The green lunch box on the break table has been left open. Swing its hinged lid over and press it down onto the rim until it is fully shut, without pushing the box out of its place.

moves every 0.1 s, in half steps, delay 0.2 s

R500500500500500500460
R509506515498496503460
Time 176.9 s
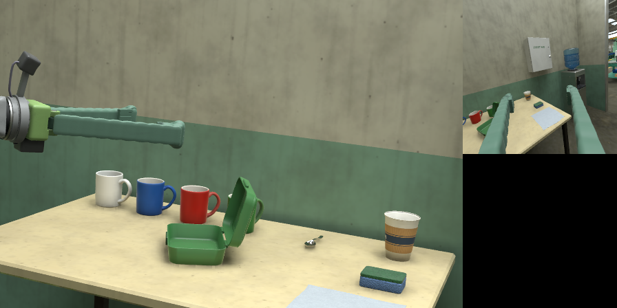C510 R474547563582507557557501418140e388449536

R523514536494488511460
R538522555489480517500
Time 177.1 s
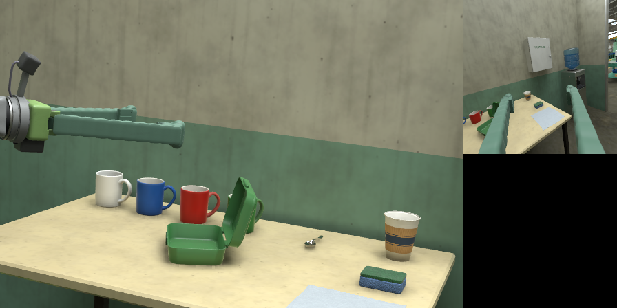C510 R474547564582507557557501418140e388448536

R545528569487476520460
R548530578485476522460
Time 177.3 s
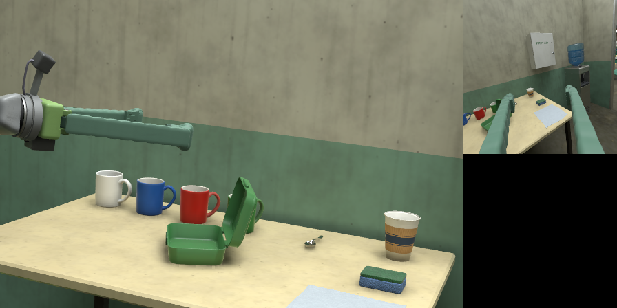C510 R478549569578513562562502421132e390448539

R550530585484476523460
R549530590483476522460
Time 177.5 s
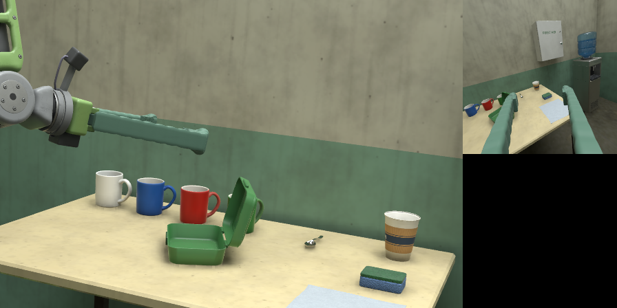C510 R483552576570522568569503428115e394447544

R549532590481478521460
R549530592481480521460
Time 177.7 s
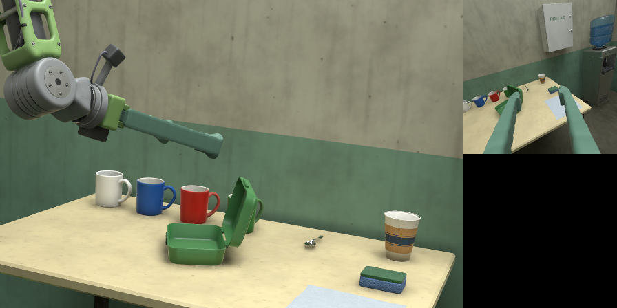C510 R489556586561532573575505435097e398446551

R548528594482484519460
R545528594483486515460
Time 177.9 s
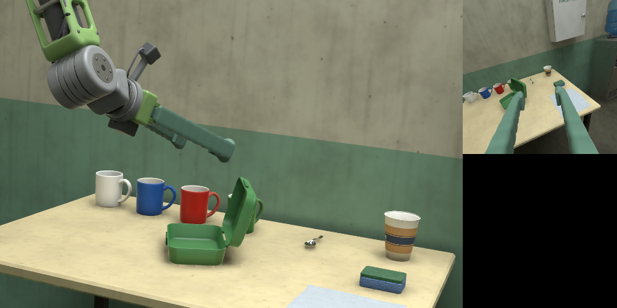C510 R495559596551541575580507441079e403445558

R544528593484486513460
R543526595484488513460
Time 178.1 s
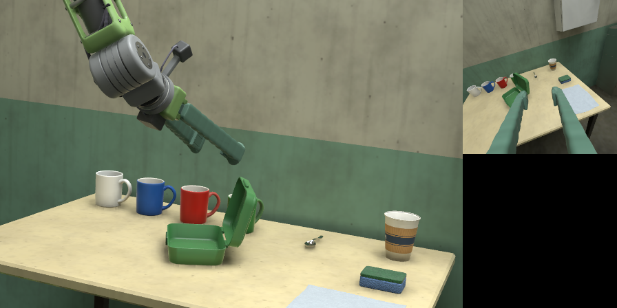C510 R500562607543549575584510446061e407446566

R544524596484490510460
R541524596484490510461
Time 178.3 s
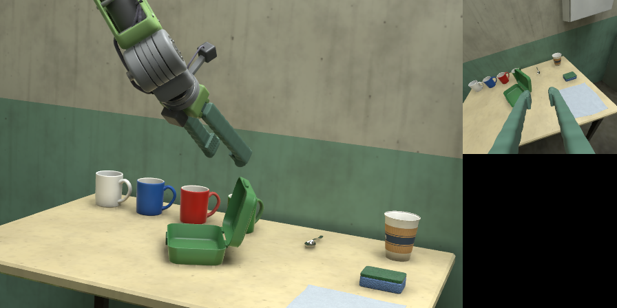C510 R505565617536556575586511450043e411448573

R540524598485492509500
R540526598487494507500
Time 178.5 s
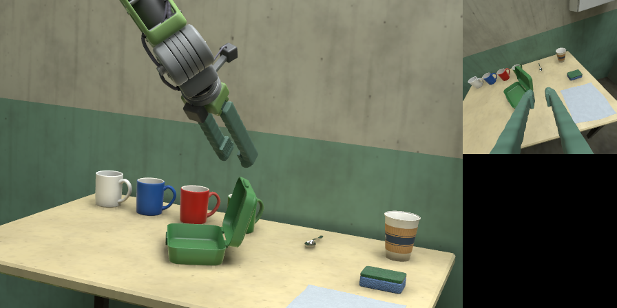C510 R510568628530562573588512453025e415450580

R537524598486494504500
R535524598488496503500
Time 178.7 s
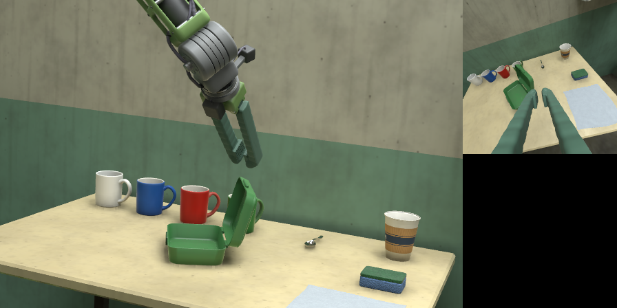C510 R515571639525567570589513456007e419454587

R535524598488498503500
R533524600489498501500
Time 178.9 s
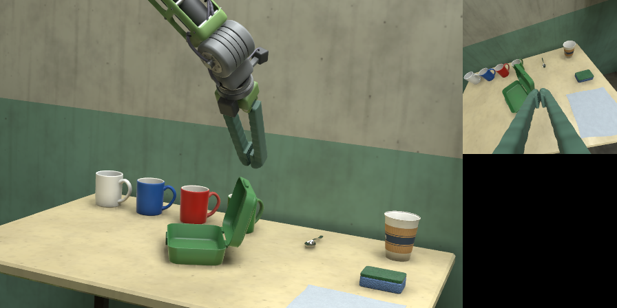C510 R519574650521571567590513458000e422458595

R533524600490498500500
R530524600488500499500
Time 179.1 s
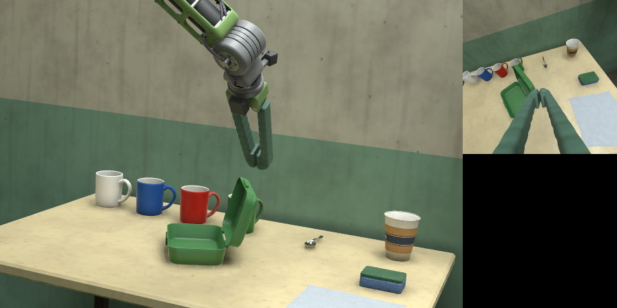C510 R523576661519575563590513458000e424462602

R529524602490500497500
R525524604491502495500
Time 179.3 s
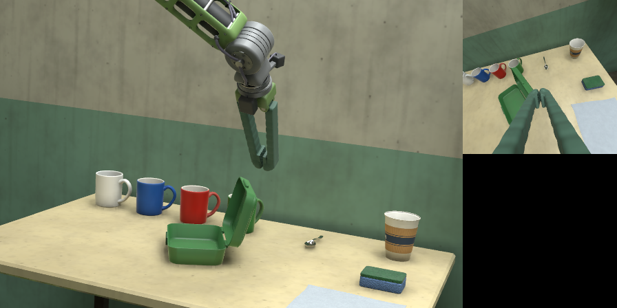C510 R526579672518578560590511459000e426468609

R524526603491504495500
R521524596492504494500
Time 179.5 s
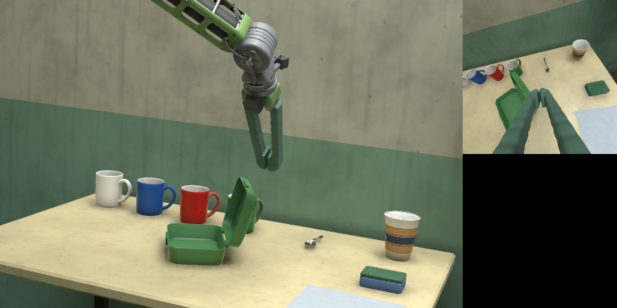C510 R529582683518580557591509459000e428475617

R518522588493504492500
R514518572493504492500
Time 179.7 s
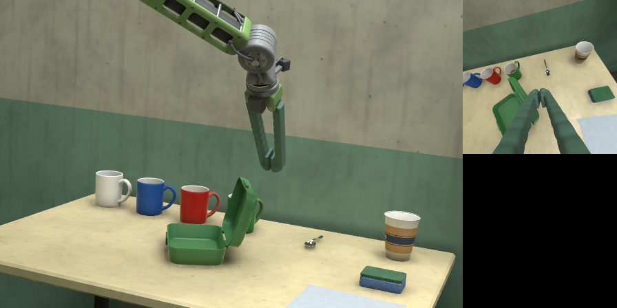C510 R532585694519582553590506457000e428481624

R510514559
R506510538499502494500
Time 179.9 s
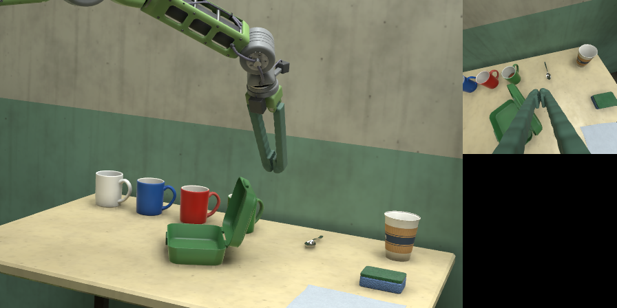C510 R534587703522583551590503456000e428488631

hold
hold
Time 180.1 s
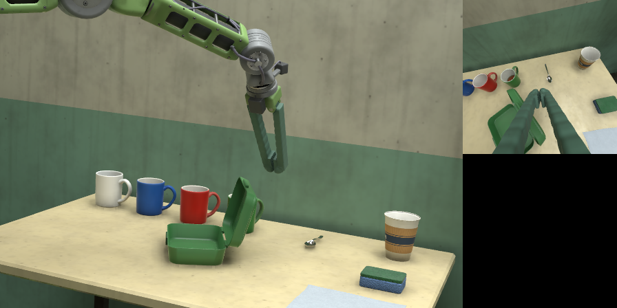C510 R534589709523584549589501455000e428494635

hold
hold
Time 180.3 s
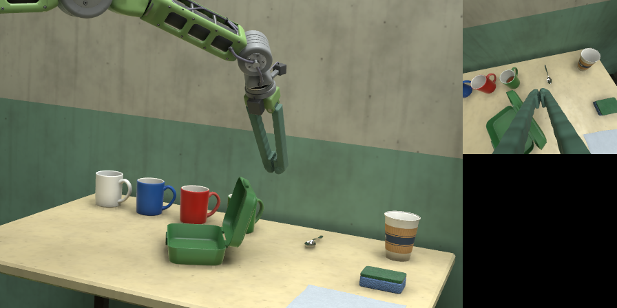C510 R535589710525584549589500455000e427494636

R500500500
R500504500
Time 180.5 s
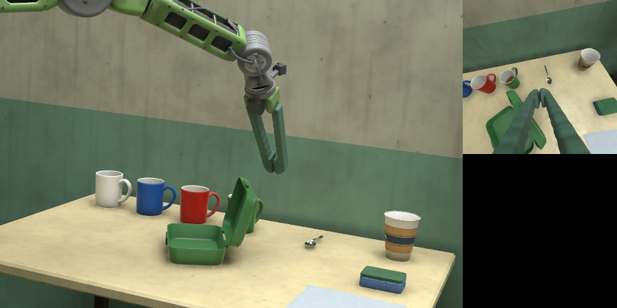C510 R535589710525583549589500455000e427493636

R500528500
R500554500
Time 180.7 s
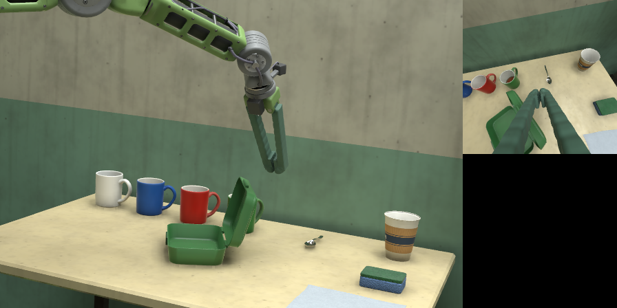C510 R535589710525583549589500455000e427493636

R500568500
R500568500
